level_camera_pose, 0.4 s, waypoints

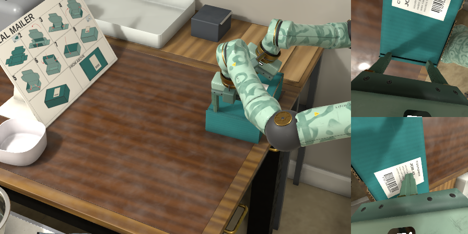R 199 1010 1407, -40 90 16, -83 -43 34, 0. L 154 1010 1270, 6 99 15, 92 0 -39, 91. Base. Camera 1101, -1 63 78, 100 1 0
R550752602460590516417457534000 L538753567506599515592500461091 B500500500

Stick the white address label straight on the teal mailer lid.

R560754598461591516416458534000 L538755567508599514592498461092
